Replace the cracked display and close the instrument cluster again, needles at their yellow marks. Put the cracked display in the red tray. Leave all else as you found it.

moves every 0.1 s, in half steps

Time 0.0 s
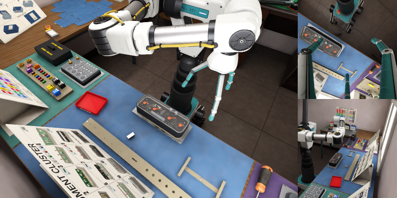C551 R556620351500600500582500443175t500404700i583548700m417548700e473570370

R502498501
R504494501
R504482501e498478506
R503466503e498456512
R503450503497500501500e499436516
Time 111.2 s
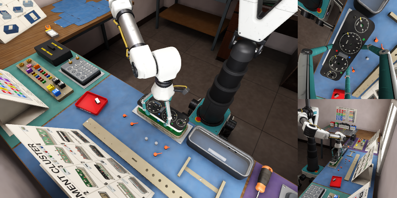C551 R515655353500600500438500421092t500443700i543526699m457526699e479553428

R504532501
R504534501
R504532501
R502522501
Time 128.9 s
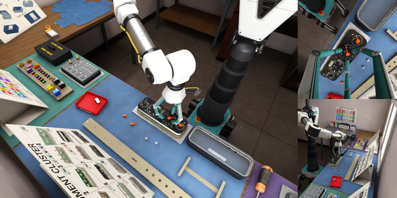C551 R525654349500600500446500416041t500474700i521512699m474515700e481554421

R492408500500496500500m505497500
R465406500500494500500t500505499i494497499m506496499
R423430499500492500500t500511497i486493496m513493496
R385464498500488500500t500499500i501501501m501500500
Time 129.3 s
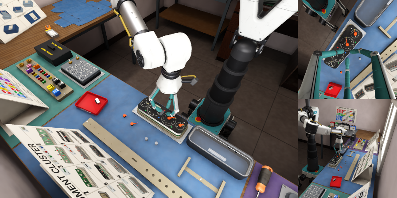C551 R517641349500600500449500414020t500482697i512507697m485509697e479546425

R362486499500488500500i507504502m496502501
R360510499500488500500m494503502
R366536501499488502500
R387570501501488503500
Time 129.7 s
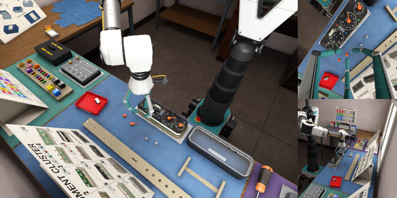C551 R493644349501600500456500410037t500475699i521512699m479512699e477546433

R414598501501488503500
R446610500499490502500e507546485
R473600500
R489572501499496502500
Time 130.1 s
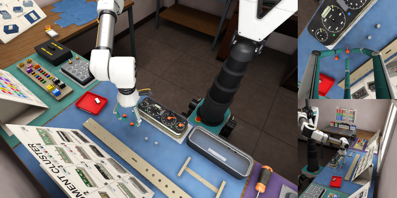C551 R484661349501600500460501408037t500475699i521512699m479512699e478553431

R500538500
R502514501
hold
hold
hold
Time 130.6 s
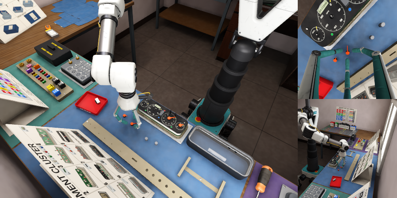C551 R483665349500600500461500408037t500475699i521512699m479512699e479556430

R503510499500496500500t500504500i496498500m504498500
R501522496500492500500
R501522496t500504500i496498500m504498500
R503512499t500504500i496497500m504498500
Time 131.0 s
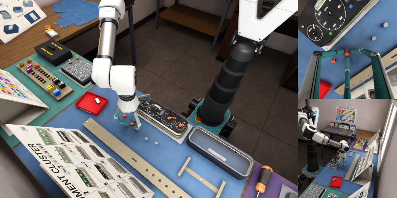C551 R483668348500600500464501407027t500480699i517510699m483510699e479557429

R502502501499498502500i496497500m504498500
Rt500504500i496498500m504498500
Rt500504500i496498500m504498500
Ri496498500m504498500
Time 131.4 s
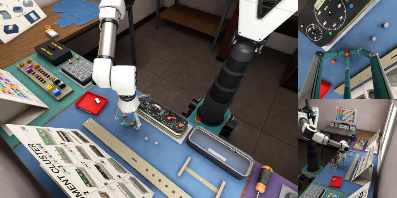C551 R483668348500600500465500406017t500485699i513508699m488507699e479557429

R502500501500500500500t500504500i496498500m504498500
Ri496498500m503498500
Rt500504500i496498500m504497500
R504500501t500499500i496498500m499500500
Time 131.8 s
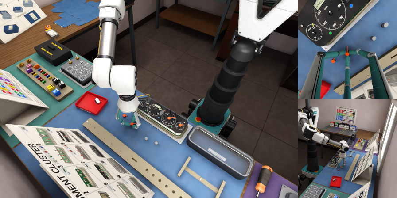C551 R483668348500600500465500406011t500488699i510506700m490506700e479557429

Rt500502499i497498499m503498499
R504498501t500505498i494496497m507495497
R503486503t500506498
R506466502
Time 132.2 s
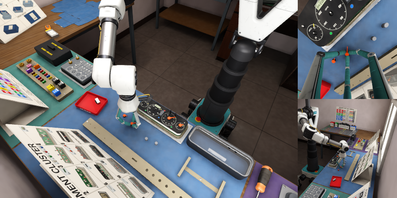C551 R483667349500600500465500406010t500488699i509505699m491506699e479557429

R511434504i496498499
R524412510500502500500
R553406525500504500500
R584418540500504500500
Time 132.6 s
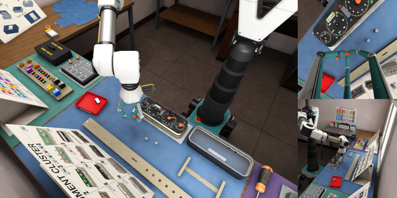C551 R486656350500600500464500407010t500488699i509506699m491506699e478551433

R607448554500504500500i495496498
R615480556500504500500
R596514548e500506515
R571530534e501510503
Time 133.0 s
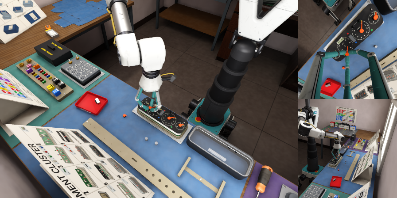C551 R504650359499600499462499408010t500488699i509505699m491506699e477549439

R540526519501502498500
hold
R508504502
hold
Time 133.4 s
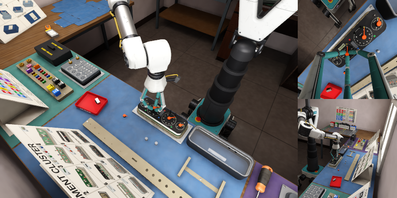C551 R509654361500600499461499408010t500488699i509505699m491506699e477550438

hold
hold
R502500501502494501500
R502502501502488501500
R502506501500486500500
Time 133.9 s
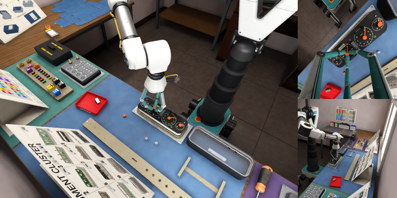C551 R509654361500600500463500407010t500488699i509505699m491506699e477550438

R502506501500488500500
R502508501
R502508501
R503506499
